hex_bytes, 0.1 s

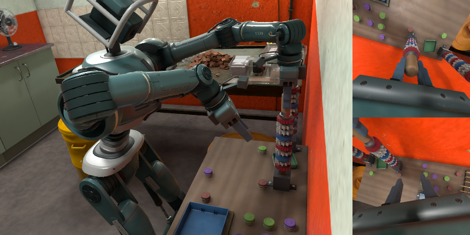R 140 435 712, 57 82 2, 4 0 -100, 42. L 288 414 825, 0 100 -1, 29 1 96, 27. Base. Camera 741, -5 46 89, 99 12 0

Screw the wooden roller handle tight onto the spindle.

8008008008008008009D3805801800801803A3CCA5800800800
